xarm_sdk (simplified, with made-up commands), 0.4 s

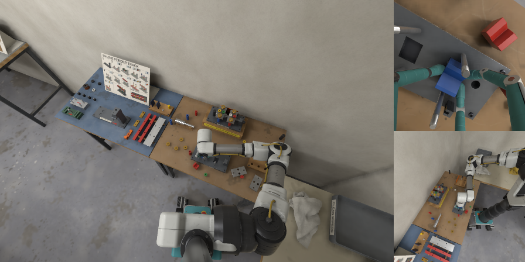R 442 -22 35, 1 -1 -100, 35 94 0, 28, tips 0 -33 200, 12 8 199, -11 8 199. Base. Camera 41 -3 1171, 45 3 -89, 5 -100 0
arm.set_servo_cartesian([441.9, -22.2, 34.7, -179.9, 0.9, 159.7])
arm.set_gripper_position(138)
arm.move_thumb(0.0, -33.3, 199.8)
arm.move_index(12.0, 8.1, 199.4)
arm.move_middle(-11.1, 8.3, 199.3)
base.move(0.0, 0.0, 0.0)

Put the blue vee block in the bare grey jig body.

arm.set_servo_cartesian([442.3, -22.5, 32.5, -179.3, 0.6, 159.7])
arm.set_gripper_position(65)
arm.move_thumb(0.0, -15.7, 196.0)
arm.move_index(5.8, -3.2, 195.4)
arm.move_middle(-4.8, -3.1, 195.3)
base.move(0.1, 0.0, 0.0)
